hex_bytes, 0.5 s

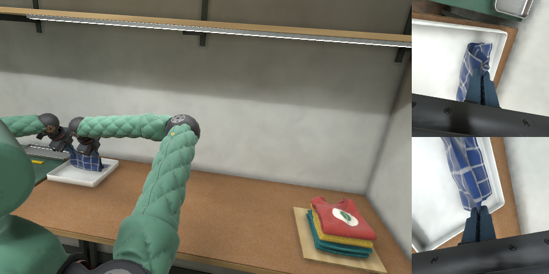R -485 573 1200, 5 84 55, 23 -54 81, 3. L -607 576 1225, 18 84 52, 19 -55 82, 3. Base. Camera 680, 3 35 94, 100 -7 0

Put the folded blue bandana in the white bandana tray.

7DE68785F7777F6808F547F369385C7827FC80FFD4800800800
